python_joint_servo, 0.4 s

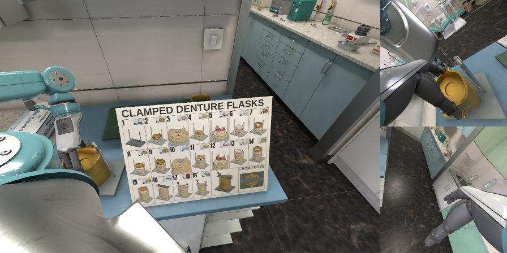R joints 78 108 -18 112 112 -102 15, 251 -468 434, 0 0 -100, 100 1 0, 96, tips 15 -12 123, 21 106 124, 4 106 125. L joints 83 121 -95 115 120 -95 -126, 122 483 112, -1 0 -100, 45 89 0, 96, tips 15 11 123, 24 -105 124, 7 -105 126. Torso joints 373. Base. Head 40 44. Camera 110 53 524, 55 46 -70, 64 -77 0
right.servo_j([1.360, 1.891, -0.321, 1.951, 1.947, -1.776, 0.263])
right.gripper.move(0.096)
right.move_thumb(0.015, -0.012, 0.123)
right.move_index(0.021, 0.106, 0.124)
right.move_middle(0.004, 0.106, 0.125)
left.servo_j([1.442, 2.105, -1.663, 2.008, 2.087, -1.658, -2.197])
left.gripper.move(0.096)
left.move_thumb(0.015, 0.011, 0.123)
left.move_index(0.024, -0.105, 0.124)
left.move_middle(0.007, -0.105, 0.126)
torso.move(0.373)
base.move(0.000, 0.000, 0.000)
head.move(0.699, 0.769)

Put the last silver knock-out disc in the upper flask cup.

left.servo_j([1.441, 2.121, -1.601, 2.019, 2.115, -1.709, -2.173])
left.move_thumb(0.015, 0.012, 0.123)
left.move_index(0.024, -0.106, 0.124)
